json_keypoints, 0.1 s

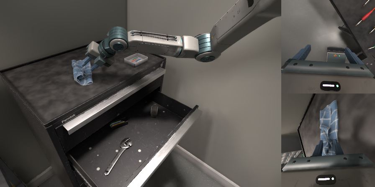R 604 -549 357, 67 -28 -69, -74 -24 -62, 32. L 724 239 343, 0 0 -100, 0 -100 0, 110. Camera 435 113 715, -8 -78 -61, -100 7 5
{"right": {"points": [523.2, -514.4, 439.6, 622.9, -542.2, 373.5, 584.2, -554.9, 341.1]}, "left": {"points": [723.8, 238.6, 462.9, 723.5, 173.9, 342.8, 723.6, 303.9, 343.1]}}

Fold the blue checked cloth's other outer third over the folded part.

{"right": {"points": [538.3, -514.1, 469.3, 624.6, -540.3, 386.0, 581.0, -554.4, 361.4]}, "left": {"points": [724.3, 238.6, 462.4, 724.2, 173.7, 342.3, 724.2, 303.7, 342.5]}}
